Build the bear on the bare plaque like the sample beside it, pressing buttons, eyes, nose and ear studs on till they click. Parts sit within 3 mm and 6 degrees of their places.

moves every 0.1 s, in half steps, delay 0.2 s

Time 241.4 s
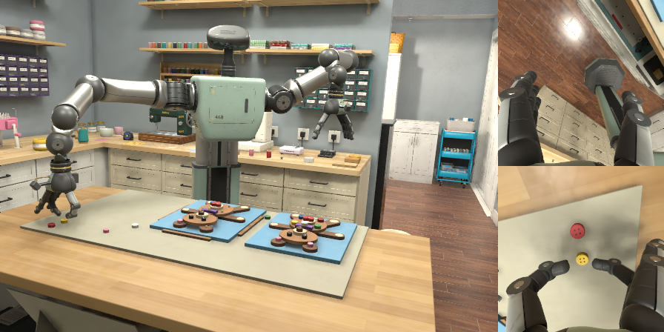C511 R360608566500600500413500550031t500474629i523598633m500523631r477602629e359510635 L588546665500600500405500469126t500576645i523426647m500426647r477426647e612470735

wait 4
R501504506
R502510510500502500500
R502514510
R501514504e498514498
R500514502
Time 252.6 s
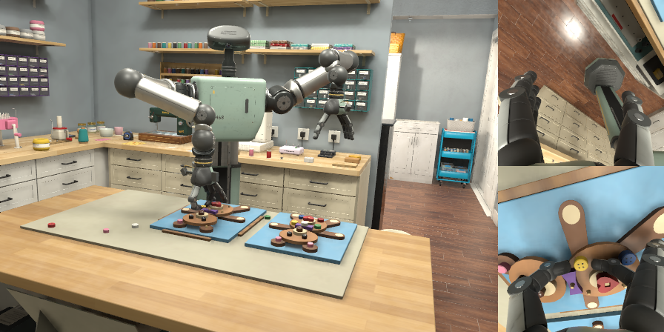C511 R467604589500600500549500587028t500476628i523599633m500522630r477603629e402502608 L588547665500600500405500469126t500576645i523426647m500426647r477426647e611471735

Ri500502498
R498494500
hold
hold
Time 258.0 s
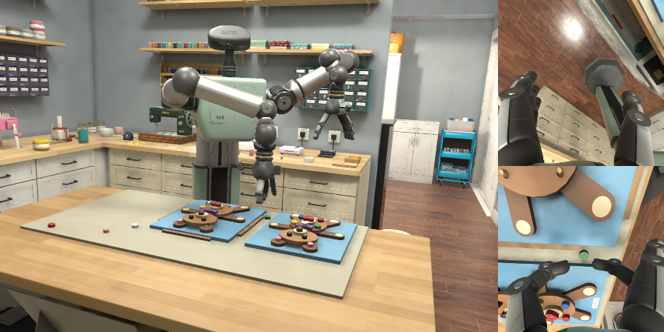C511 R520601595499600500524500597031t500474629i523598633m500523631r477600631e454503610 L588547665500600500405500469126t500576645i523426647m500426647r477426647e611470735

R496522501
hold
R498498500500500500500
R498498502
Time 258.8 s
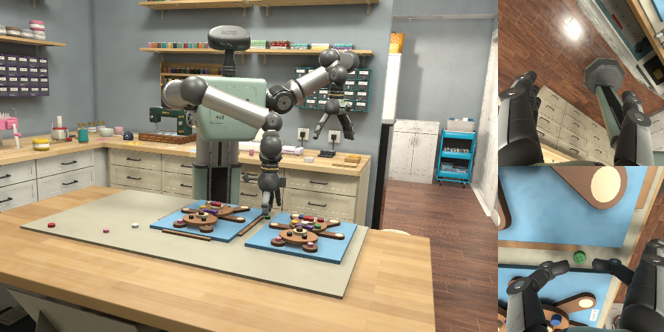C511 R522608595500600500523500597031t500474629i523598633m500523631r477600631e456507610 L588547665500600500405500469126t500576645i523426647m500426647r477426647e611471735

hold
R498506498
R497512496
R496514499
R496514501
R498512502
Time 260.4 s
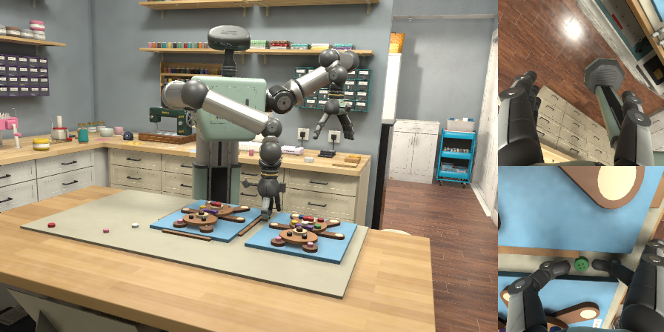C511 R522613594500600500523500597026t500477628i523598633m500521630r477600632e456510610 L588547665500600500405500469126t500576645i523426647m500426647r477426647e611470735

Rm500496500
R496502503t500503500m500495500
Rt500504500m500495500
Rt500499500m500499500
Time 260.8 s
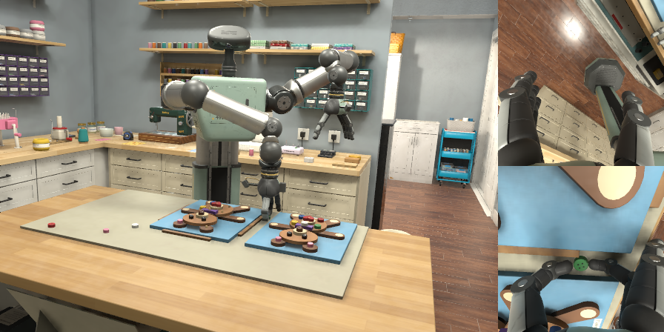C511 R522613594500600500523500597021t500479629i523598633m500518631r477599632e456510610 L588547665500600500405500469126t500576645i523426647m500426647r477426647e611470735

Rt500503498i500503497m500494497r500502498
Rt500506496i500499500m500489494r500499501
Rt500509495i500497503m500486492r500495504
Ri500495504m500488493r500494505
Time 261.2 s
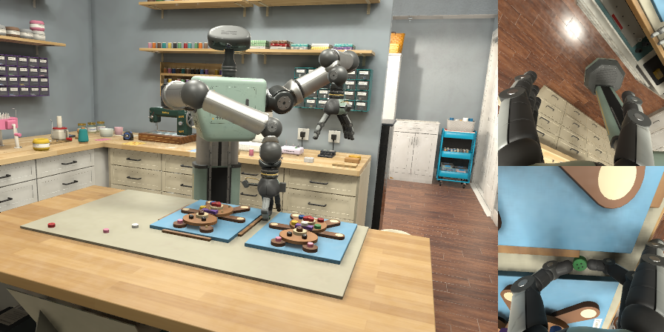C511 R522613594500600500523500597018t500480629i523598633m500515630r477599632e456510610 L588547665500600500405500469126t500576645i523426647m500426647r477426647e611470735

Rt500510496i500494504m500487493r500493505
Ri500493505
Rr500496503
Rr500495503
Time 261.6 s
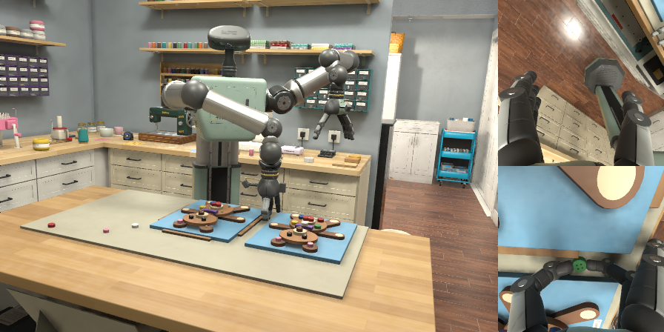C511 R522613595500600500523500597015t500481628i523596635m500514629r477593637e456510610 L588547665500600500405500469126t500576645i523426647m500426647r477426647e611470735

Ri500508493m500486493r500509493
Rr500509493
Ri500508493
Ri500505495r500507493
Rt500508496i500502499r500504496
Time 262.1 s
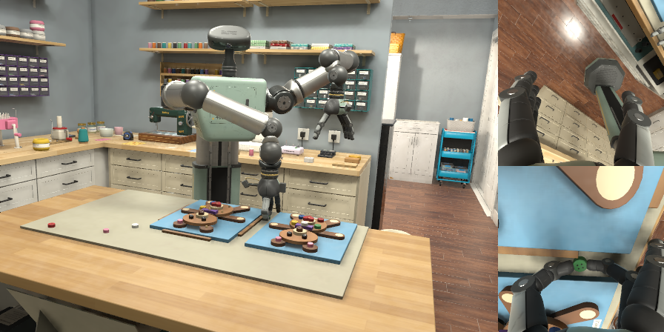C511 R522613595500600500523500597015t500482628i523600631m500514630r477597634e456510610 L588547665500600500405500469126t500576645i523426647m500426647r477426647e611470735

hold
Ri500499501
hold
hold
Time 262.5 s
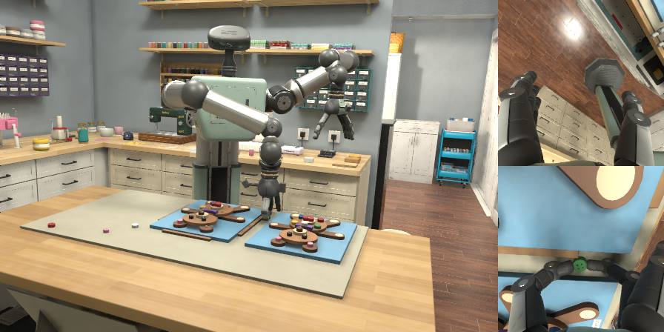C511 R522613595500600500523500597015t500482628i523604628m500514630r477600632e456510610 L588547665500600500405500469126t500576645i523426647m500426647r477426647e611470735

hold
R496482501
R494460499
R479436495
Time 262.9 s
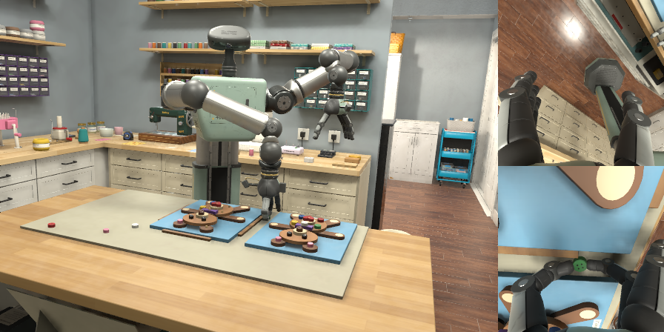C511 R522613595500600500523500597015t500482628i523601630m500514630r477599632e456510610 L588547665500600500405500469126t500576645i523426647m500426647r477426647e611470735

R458426490500502500500e456448493
R426440479
R396464472500502500500
R386486467
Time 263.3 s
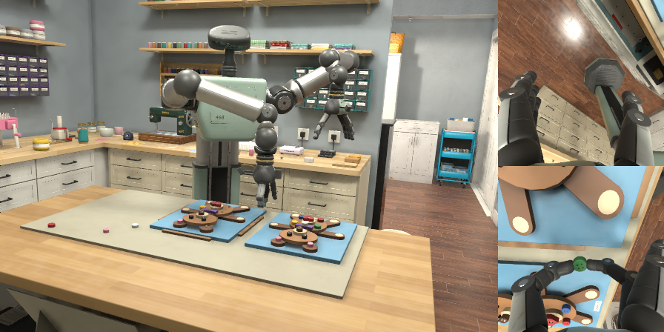C511 R516600592500600499524501597015t500482628i523601630m500514630r477599632e450502609 L588547665500600500405499469126t500576645i523426647m500426647r477426647e611470735

R390498467500504500500
R407506472
R426512479500502500500e445500500
R453520487
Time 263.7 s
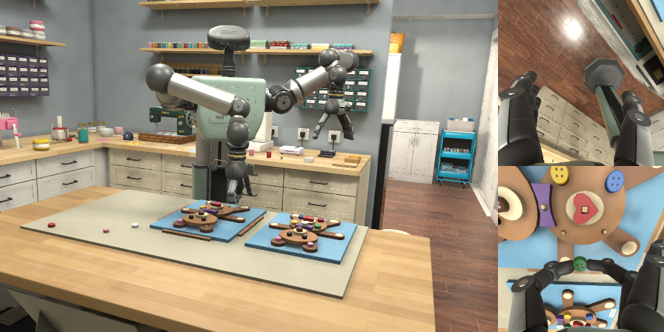C511 R492597585500600499526500596015t500482628i523601630m500514630r477599632e429498606 L588546665500600500405500469126t500576645i523426647m500426647r477426647e611470735

R477524494
R490518500
hold
hold
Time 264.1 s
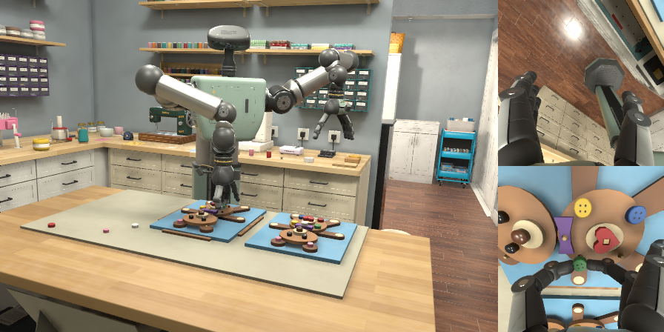C511 R484602582500600500527500596015t500482628i523601630m500514630r477599632e420499606 L588547665500600500405500469126t500576645i523426647m500426647r477426647e612471735

hold
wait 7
R500502502
R500504502
R500506502
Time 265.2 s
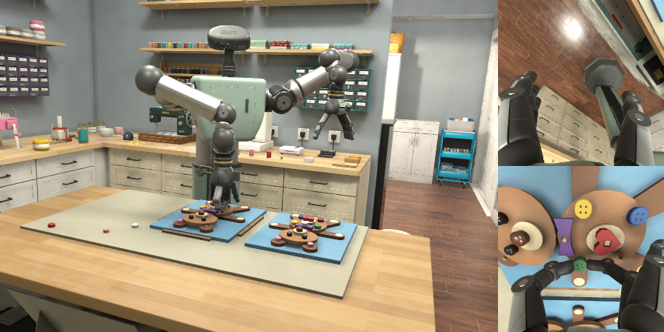C511 R483602582500600500527500596015t500482628i523601630m500514630r477599632e420500606 L588547665500600500405500469126t500576645i523426647m500426647r477426647e612471735

hold
R498504502
R498506502
R498506502
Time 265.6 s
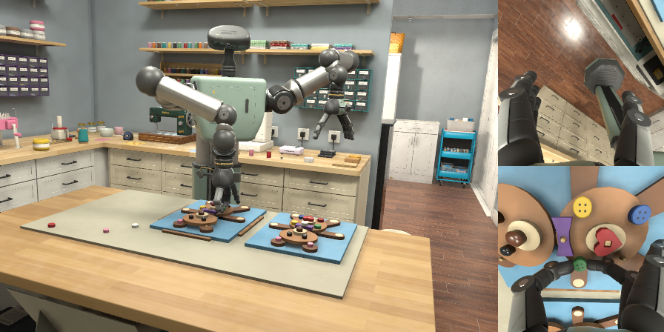C511 R484603582500600500527500596015t500482628i523601630m500514630r477599632e420500606 L588547665500600500405500469126t500576645i523426647m500426647r477426647e612471735

R498504500
R498502500
hold
hold
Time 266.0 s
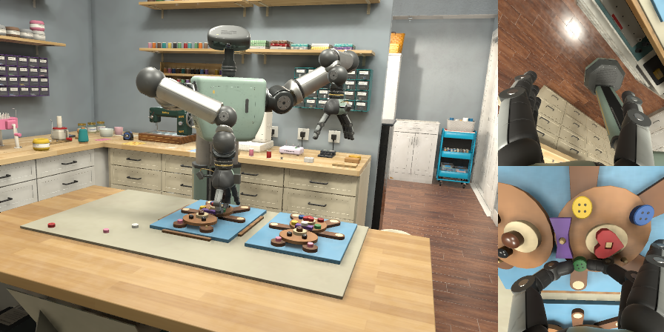C511 R484605582500600500527500596015t500482628i523601630m500514630r477599632e421501606 L588547665500600500405500469126t500576645i523426647m500426647r477426647e612471735

Rt500505498i500501499m500492496r500502498
Rt500501500i500501500m500499500r500501500
Rt500499500m500501500
Rr500501499
R498500502t500499500i500500501r500500501
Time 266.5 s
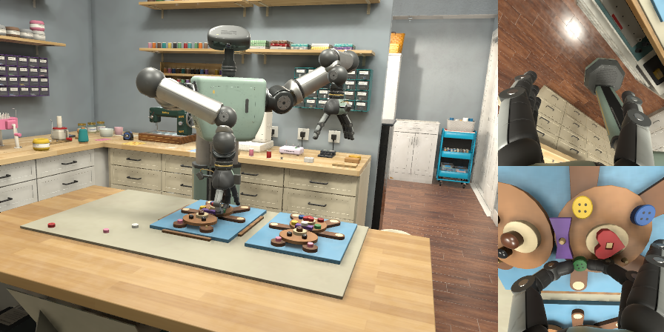C511 R484605582500600500527500596016t500481628i523601630m500515630r477599633e421501606 L588547665500600500405500469126t500576645i523426647m500426647r477426647e612471735

Rt500499500i500501500m500500499r500501500
Rt500495500m500504500r500499501
Rt500494500m500507500r500501499
Ri500501499r500502498
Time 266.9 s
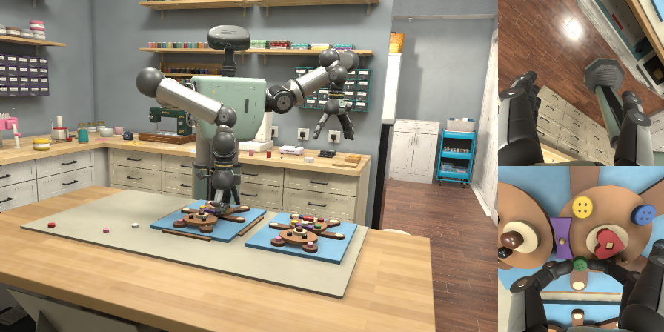C511 R484605582500600500527500596019t500480628i523602630m500516630r477600632e421501606 L588547665500600500405500469126t500576645i523426647m500426647r477426647e612471735

Rt500499500m500503500r500502498
Rr500503497
hold
R496498501t500501501
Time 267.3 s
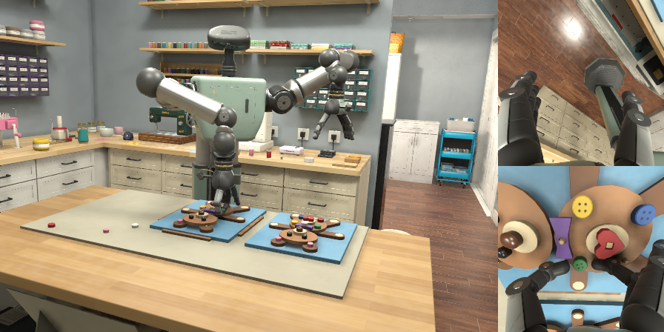C511 R484605582500600500527500596029t500476628i523602629m500523630r477599632e421501606 L588547665500600500405500469126t500576645i523426647m500426647r477426647e612471735

R496496501r500504496
R496492501r500503498
R496486501
R496482501r500504496
R498480502r500502498
R498484502
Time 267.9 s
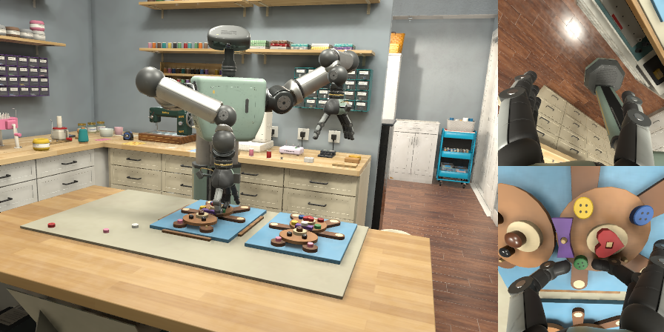C511 R484604582500600499527500596029t500476629i523602629m500523630r477600631e420501606 L588547665500600500405500469126t500576645i523426647m500426647r477426647e612471735

hold
R498496500
hold
hold
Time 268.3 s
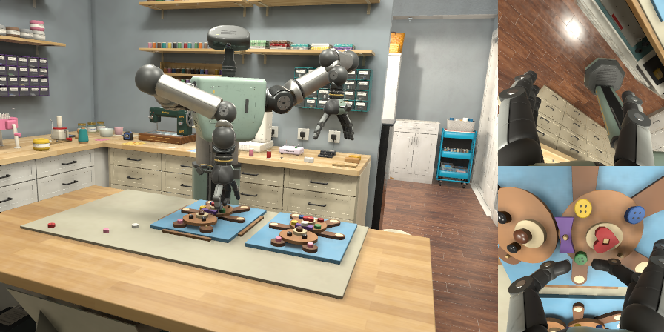C511 R484601582500600500527500596029t500476629i523602629m500523630r477602629e420499606 L588547665500600500405500469126t500576645i523426647m500426647r477426647e612471735

Rt500503500m500497500
Rt500505500m500495500
hold
Rt500504500m500495500
Rt500503500m500495500
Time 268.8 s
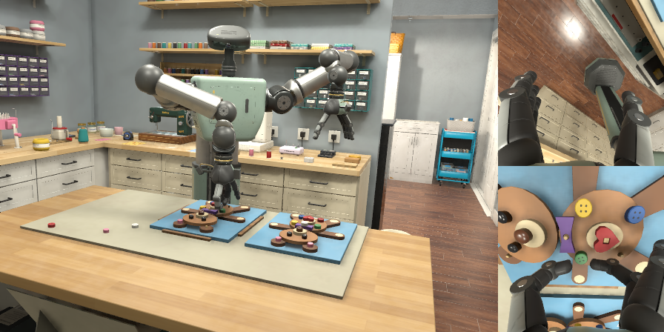C511 R484601582500600500527500596023t500479629i523602629m500520630r477602629e420499606 L588547665500600500405500469126t500576645i523426647m500426647r477426647e612471735

Rm500495500
Rt500503499m500495500
Rt500504499m500495500
Rt500504500m500495500
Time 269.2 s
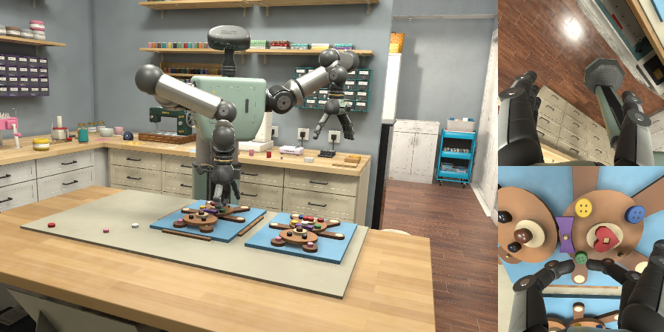C511 R484601582500600500527500596014t500482629i523602629m500514630r477602629e420499606 L588547665500600500405500469126t500576645i523426647m500426647r477426647e612471735

Rt500504500m500495500
Rt500504500m500495500
Rt500504500m500495500
Rt500504500
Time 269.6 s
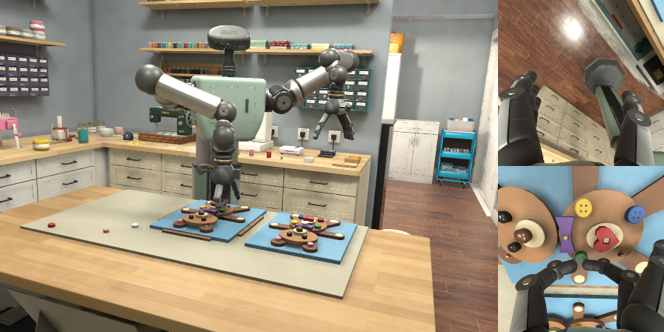C511 R484601582500600500527500596005t500486629i523602629m500508630r477602629e420499606 L588547665500600500405500469126t500576645i523426647m500426647r477426647e612471735

Rt500505500
Rt500505500
Rt500503500
R498500502t500502498i500498502m500496498r500498502
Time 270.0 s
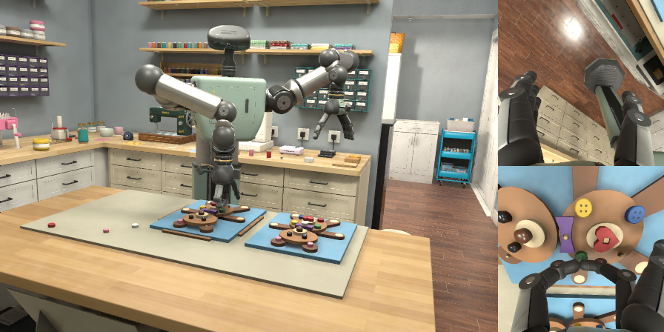C511 R484601582500600500527500596000t500490630i523602629m500505631r477602629e420499606 L588547665500600500405500469126t500576645i523426647m500426647r477426647e612471735

Ri500495504m500495498r500494505
R498500502i500494505r500494505
Rr500494505
R498502502i500495504m500496498r500495504
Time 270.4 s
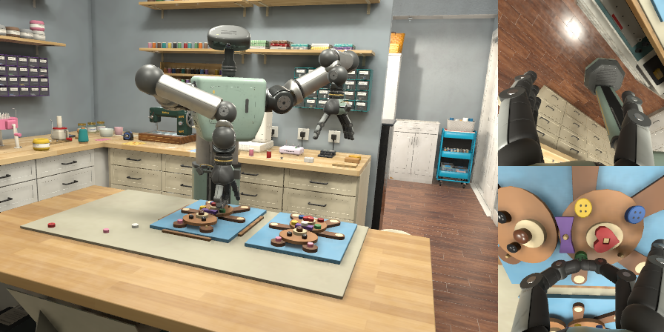C511 R484601582500600500527500596000t500491629i523600632m500505631r477599632e420499606 L588547665500600500405500469126t500576645i523426647m500426647r477426647e612471735

R498504502i500495503r500495503
R496510501i500496503r500497502
R496520501i500497502r500498501
R498524502t500501499i500498501m500497498r500499501
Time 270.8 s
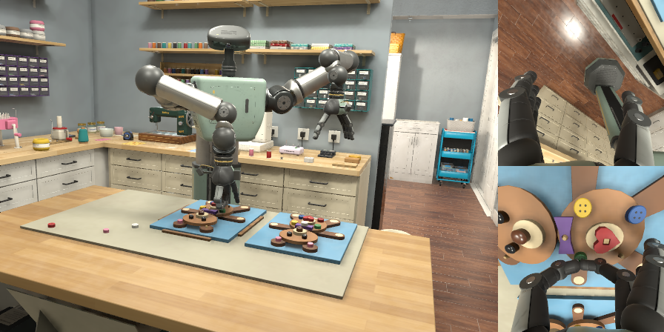C511 R484602582500600500527500596000t500491629i523593636m500504631r477593637e420500606 L588547665500600500405500469126t500576645i523426647m500426647r477426647e612471735

R496530503t500504498m500493496
R496532503t500508497i500497502m500488494r500496502
R496530503502500502500t500509497i500494504m500486494r500494503
R496522503r500493504
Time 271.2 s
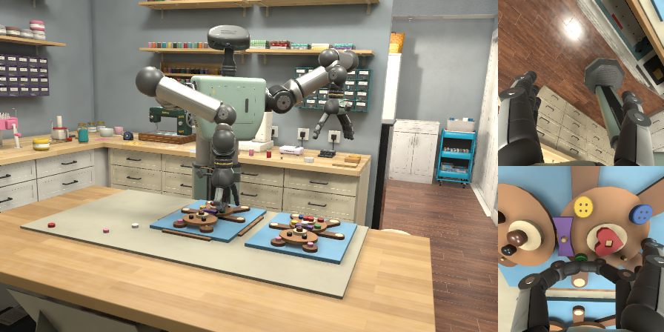C511 R484603582501600499527501596000t500491626i523592637m500504627r477592638e420501606 L588546665500600500405500469126t500576645i523426647m500426647r477426647e612470735

R496508503i500493504r500493504
R496502503i500493504r500494503
R496502503i500493504m500487493r500494503
Ri500493504r500495502
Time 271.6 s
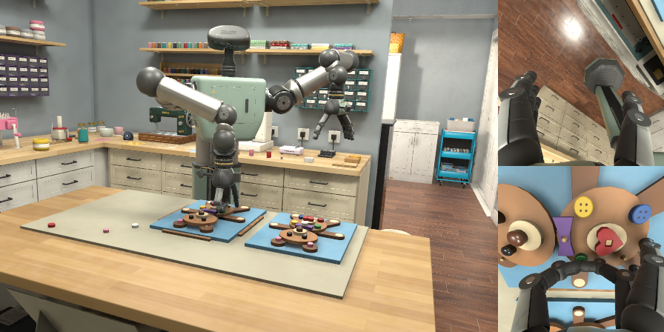C511 R484603582500600500527500596000t500492627i523588640m500503628r477584642e421501606 L588547665500600500405500469126t500576645i523426647m500426647r477426647e611470734

Ri500493504
Ri500493504m500486492r500498501
R496494503t500506496i500495503m500489493r500501500
R494476503t500498499i500504498m500500498r500509496
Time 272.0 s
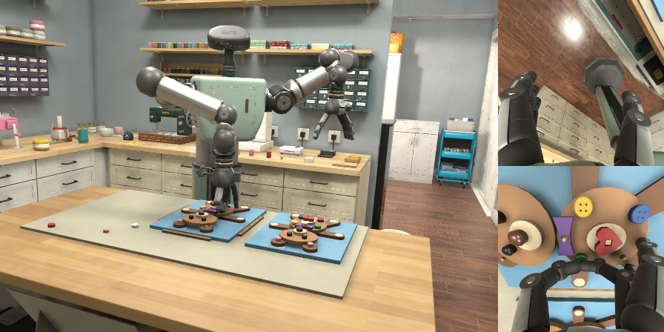C511 R484603582500600500527500596000t500492628i523586641m500503629r477578644e420501606 L588546665500600500405500469126t500576645i523426647m500426647r477426647e611471735

R480458499t500488501i500506496m500514501r500518490
R450448494t500484502i500518487m500520501r500518489e459462512
R419454486500496500500i500516488r500515489e434468516
R392470480500494500500i500511492r500509492e414486520
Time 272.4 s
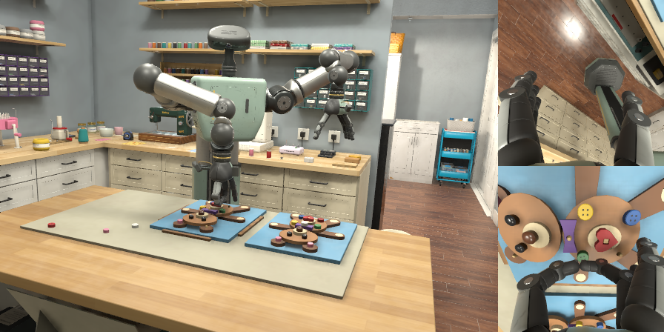C511 R479596581500600500527500596012t500484628i523591638m500513630r477593637e415496607 L588547665500600500405499469126t500576645i523426647m500426647r477426647e611471735

R377488477500494500500t500496500i500505496r500506495e409496524
R375498475500494500500e411502528
R379500476500494500500e420504531
R377498477500494500500t500499500e424502534
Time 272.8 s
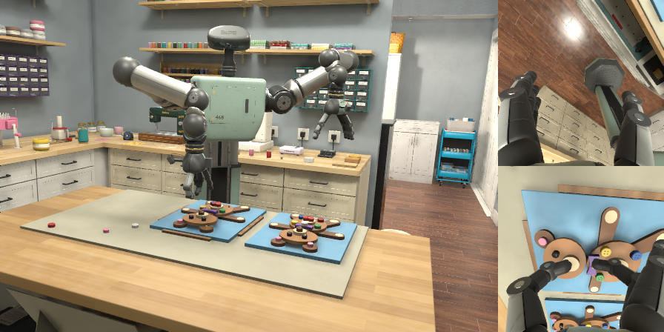C511 R458592577500600500523500597030t500476629i523602630m500523630r477602629e400494611 L588547665500600500405500469126t500576645i523426647m500426647r477426647e612471735

R377498477500492500500
R379498476498492502500
R377500477498492502500
R381500476500492500500
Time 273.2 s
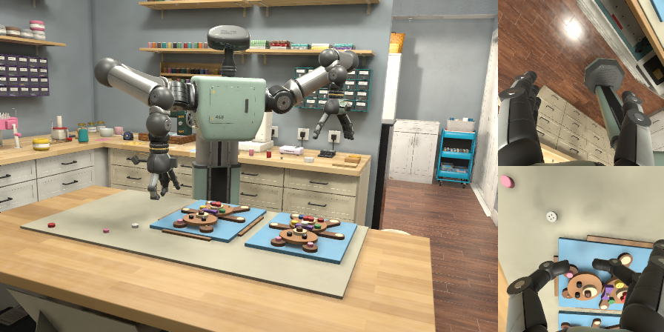C511 R427592570500600500517500599031t500475629i523602629m500523630r477603629e378495621 L588546665500600500405500469126t500576645i523426647m500426647r477426647e612471735

R377500477500492500500e462506528
R377498477498492502500
R381498476498494502500
R379498476500494502500
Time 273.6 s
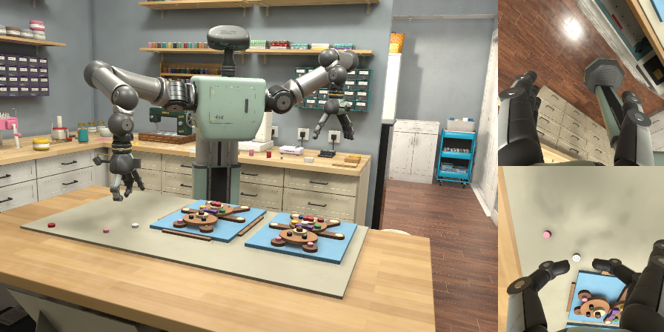C511 R404592566501600500511500599031t500475629i523602629m500524630r477603629e370497626 L588546665500600500405500469126t500576645i523426647m500426647r477426647e612471735

R379498476500494500500
R379502478498494500500
R382510480498494502500
R394524480498494502500
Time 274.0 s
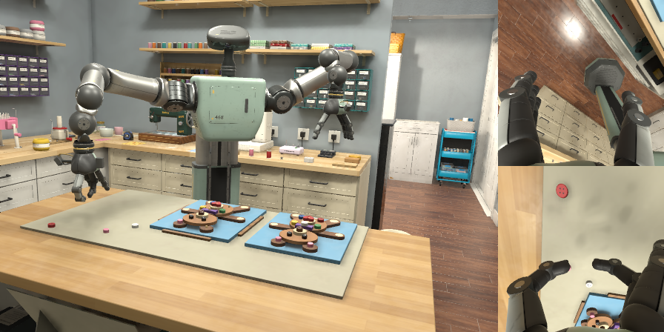C511 R377592560501600501507499600031t500475629i523602629m500524630r477603629e366499630 L588546665500600500405500469126t500576645i523426647m500426647r477426647e612471735

R414542483e522540472
R448558490e517552477
R477560497e512546484
R494548501e509532491
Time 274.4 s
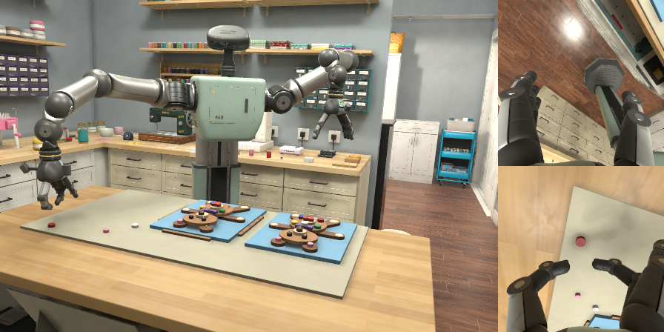C511 R356599556501600500504500600031t500475629i523602629m500524630r477603629e368504626 L588546665500600500405500469126t500576645i523426647m500426647r477426647e611471735

R501528504
R503510504
R502498502
hold
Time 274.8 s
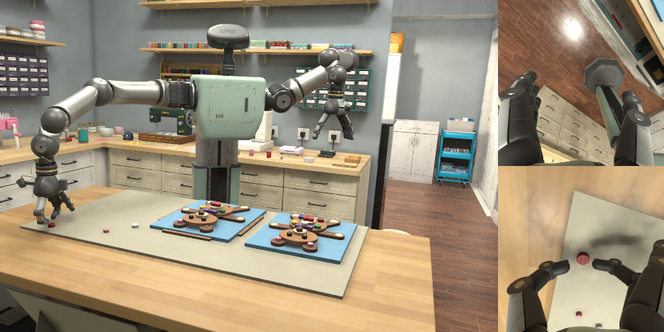C511 R354609555500600500504500600031t500475629i523602629m500524630r477603629e369512624 L587546665500600500405500469126t500576645i523426647m500426647r477426647e612470734

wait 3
R503496504
hold
R503498504
hold
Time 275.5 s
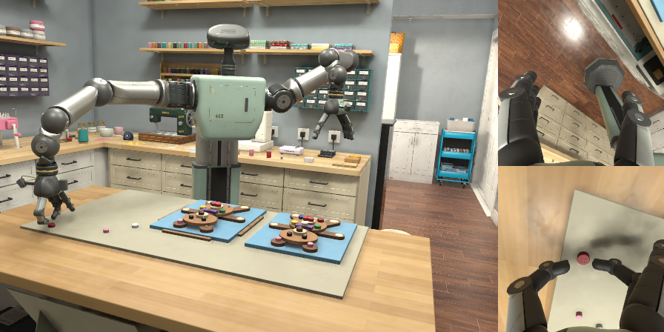C511 R354608555500600500504500600031t500475629i523602629m500524630r477603629e369512624 L588546665500600500405500469126t500576645i523426647m500426647r477426647e612470734

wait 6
R501504506500498500500
R504510510
R503512508
R501512504
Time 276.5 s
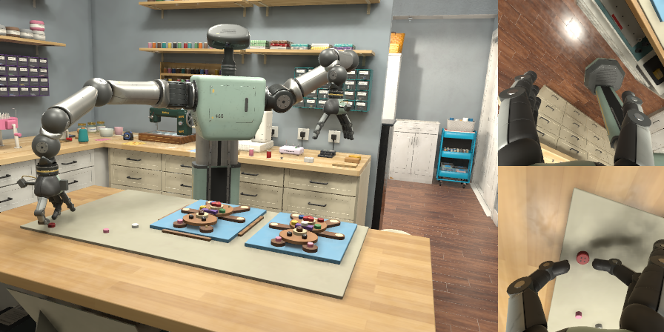C511 R355609556500600500503500600031t500475629i523602629m500524630r477603629e369512625 L588546665500600500405500469126t500576645i523426647m500426647r477426647e612470734

R502510502
R502508502
R500504502
R501502504
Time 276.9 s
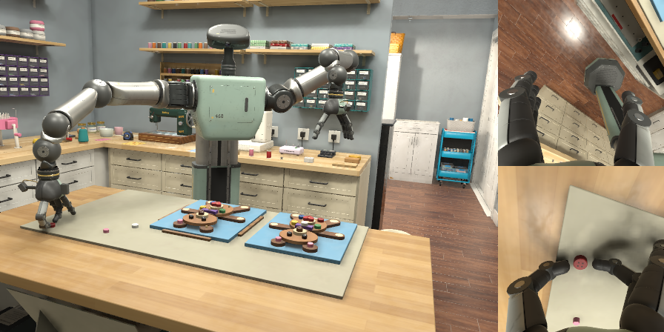C511 R355612556500600500503500600031t500475629i523602629m500524630r477603629e369513625 L588546665500600500405500469126t500576645i523426647m500426647r477426647e612470734

hold
Rm500500501
R500500502
hold
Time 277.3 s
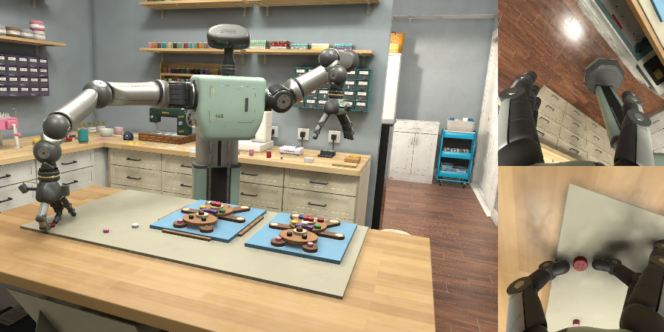C511 R355613556500600500503500600031t500475629i523602629m500523630r477603629e369514625 L588546665500600500405500469126t500576645i523426647m500426647r477426647e612470734

Rt500502500m500499501
Rt500505500m500496501
hold
Rt500504500m500495500
Rt500503500m500495500
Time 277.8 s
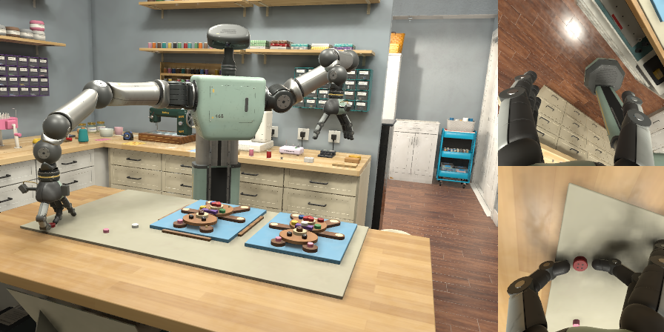C511 R355613556500600500503500600028t500477629i523602629m500522630r477603629e369514625 L588546665500600500405500469126t500576645i523426647m500426647r477426647e612470734

Rt500503500m500495500
Rm500495500
Rt500503500m500495500
Rt500499500m500500501
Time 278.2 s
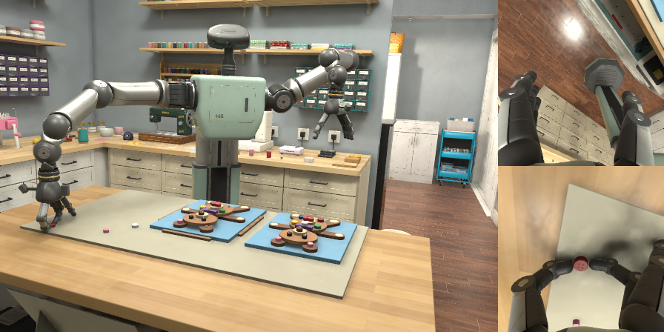C511 R355613556500600500503500600020t500480629i523602629m500518630r477603629e369514625 L588546665500600500405500469126t500576645i523426647m500426647r477426647e612470734

Rt500502498i500498502m500495497r500499501
Rt500505496i500494505m500490494r500495504
Rt500508495m500486492r500492507
R500496502i500494505m500488494
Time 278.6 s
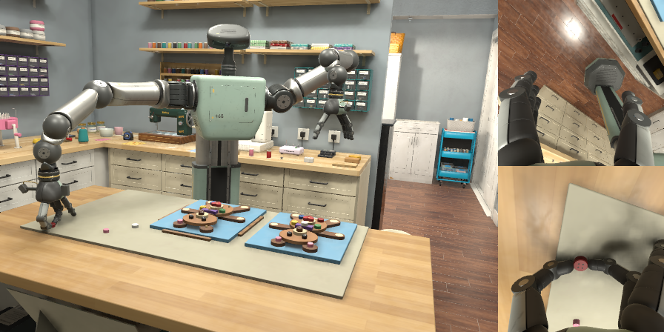C511 R355613556500600500503500600019t500480629i523602629m500517630r477603629e369514625 L588546665500600500405500469126t500576645i523426647m500426647r477426647e612470734

R500480502t500509496i500494505m500487494
R502460502t500508497i500494505r500492506
R511436506i500494505r500493505
R530420511i500493505r500494504
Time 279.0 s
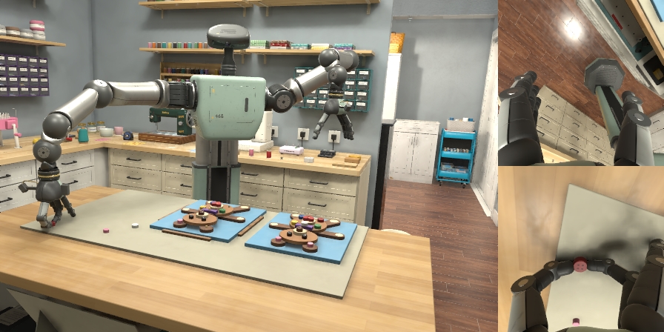C511 R355612556500600500503500600016t500482627i523598633m500515629r477597634e369513625 L588546665500600500405500469126t500576645i523426647m500426647r477426647e612470734

R562432523i500494504r500494504
R596454532
R611476537502502500500i500496502r500495503
R617490538i500496502r500498501e497492505
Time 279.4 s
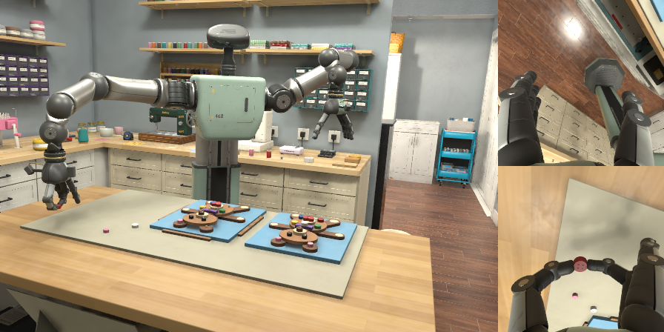C511 R365597559500600499503501600015t500482628i523589640m500515629r477588640e362506631 L587546665500600500405500469126t500576645i523426647m500426647r477426647e612470734

R617498538502502500500i500495503e505492495
R615498537500502500500i500495503r500498501e512494488
R613500539500502498500e518496483
R617498538502502498500e525492476
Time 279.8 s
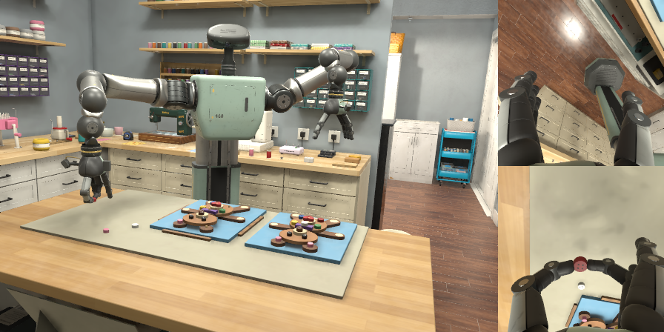C511 R387595566500600500504500600015t500482628i523585642m500515629r477585642e362505632 L588546665500600500405500469126t500576645i523426647m500426647r477426647e612470734

R615498539502504498500e537480468
R615500539r500498501e547478462
R613498537500502500500e547486462
R613498537500502500500e554488459
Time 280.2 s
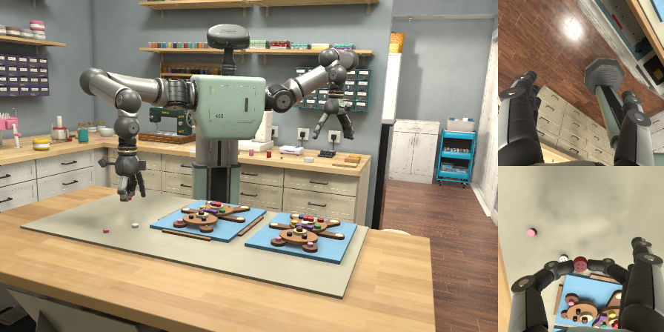C511 R412595574500600500506500600015t500482628i523582644m500515629r477584643e367502628 L588546665500600500405500469126t500576645i523426647m500426647r477426647e612470734

R615498539502502498500e562488458
R615498539502504498500e574478458
R613498537e585478458
R613498537500502500500e587488460
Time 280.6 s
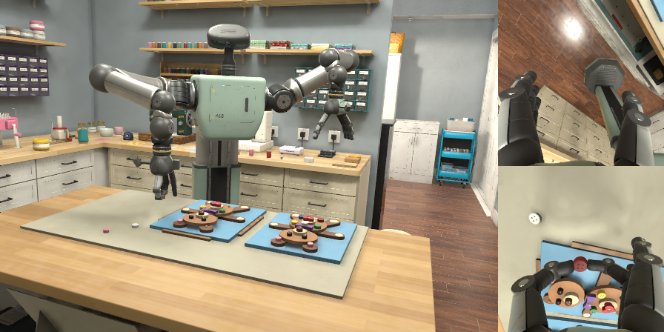C511 R437595582500600500508500600015t500482628i523582644m500515629r477582644e379499619 L588546665500600500405500469126t500576645i523426647m500426647r477426647e612470734

R611500539e589496464
R611500535500502498500e592498469
R607502534e595502475
R598504533500502500500e590506480
